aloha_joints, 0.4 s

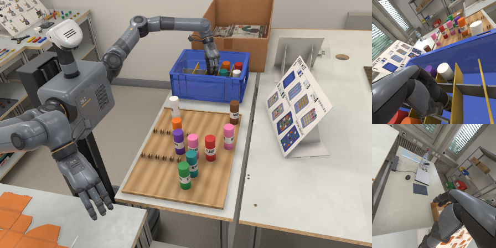R joints 77 119 -58 96 -85 78 -150, 482 -479 1228, -1 1 -100, 87 -49 -1, 96, tips 17 -13 122, 29 106 123, 6 107 125, -18 107 121. L joints 55 108 -66 75 146 -71 -72, 467 587 1034, -1 -2 -100, -70 71 -1, 36, tips 17 -19 123, 26 -72 125, 6 -72 124, -13 -42 57. Torso joints 652. Camera 957 -864 1895, -33 70 -63, 93 36 -8
[0.958, 1.889, -1.155, 1.316, 2.548, -1.232, -1.249, 0.38, 0.017, -0.019, 0.123, 0.026, -0.072, 0.125, 0.006, -0.072, 0.124, -0.013, -0.042, 0.057, 1.351, 2.075, -1.013, 1.681, -1.491, 1.357, -2.610, 1.00, 0.017, -0.013, 0.122, 0.029, 0.106, 0.123, 0.006, 0.107, 0.125, -0.018, 0.107, 0.121, 0.652]

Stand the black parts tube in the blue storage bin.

[0.934, 1.877, -1.168, 1.319, 2.562, -1.197, -1.276, 0.22, 0.019, -0.039, 0.120, 0.025, -0.063, 0.123, 0.006, -0.063, 0.121, -0.013, -0.041, 0.057, 1.351, 2.076, -1.014, 1.681, -1.491, 1.356, -2.610, 1.00, 0.017, -0.013, 0.122, 0.029, 0.106, 0.124, 0.006, 0.107, 0.125, -0.018, 0.107, 0.121, 0.652]
